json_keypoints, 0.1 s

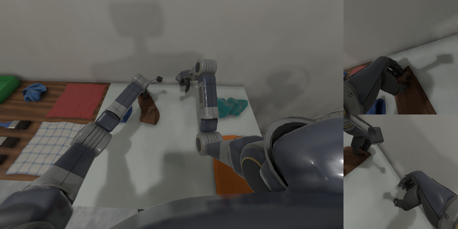R 584 -244 903, 1 1 -100, 99 13 1, 36, tips 15 21 124, 21 72 125, 4 73 125, -13 73 122, -28 75 109. L 672 -13 817, 0 0 -100, -99 -13 0, 28, tips 14 -25 124, 21 -68 125, 4 -68 125, -13 -67 122, -28 -69 109. Base. Head -17 57. Camera 100 -21 1431, 52 -16 -84, -29 -96 0
{"right": {"points": [582.4, -244.3, 1022.7, 556.1, -247.4, 902.3, 611.9, -239.9, 903.1], "thumb": [15.3, 21.1, 124.4], "index": [20.9, 72.4, 125.4], "middle": [3.9, 72.6, 125.3], "ring": [-12.6, 73.2, 121.6], "little": [-28.0, 74.5, 108.7]}, "left": {"points": [671.7, -13.3, 936.7, 647.6, -16.1, 816.8, 695.5, -9.7, 816.7], "thumb": [14.1, -24.9, 124.2], "index": [21.0, -68.0, 125.3], "middle": [4.1, -68.3, 125.5], "ring": [-12.7, -67.0, 121.8], "little": [-27.9, -69.1, 109.3]}, "base": [0.0, 0.0, 0.000], "head": [-0.298, 0.994]}

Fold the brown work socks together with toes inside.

{"right": {"points": [582.7, -244.2, 1022.5, 556.4, -247.5, 902.1, 612.2, -240.0, 902.9], "thumb": [15.1, 21.8, 124.7], "index": [20.9, 72.5, 125.4], "middle": [3.9, 73.1, 125.3], "little": [-27.9, 74.6, 108.7]}, "left": {"points": [667.6, -13.5, 931.8, 647.2, -15.7, 811.9, 687.5, -10.3, 811.8], "thumb": [15.2, -28.5, 124.1], "index": [21.0, -64.0, 125.2], "middle": [4.1, -63.3, 125.4], "ring": [-12.7, -62.8, 121.8], "little": [-27.9, -64.9, 109.3]}, "base": [0.1, 0.2, 0.000]}
